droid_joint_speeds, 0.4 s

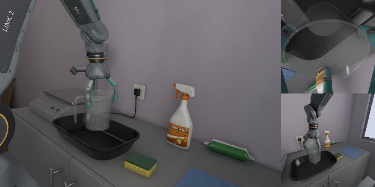R joints -21 15 111 -18 53 -6, 485 150 1043, 16 0 -99, 95 27 15, 111, tips 0 -66 148, 54 30 147, -54 30 147. Torso joints 510. Camera 11 -427 1230, 77 60 -20, 63 -77 10

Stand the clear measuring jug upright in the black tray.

[0.02, 0.16, 0.15, 0.12, -0.36, 0.09, 0.33, 0.000, 0.000, 0.000, 0.000, -0.003, 0.000, 0.001, -0.004, 0.000, 0.000]
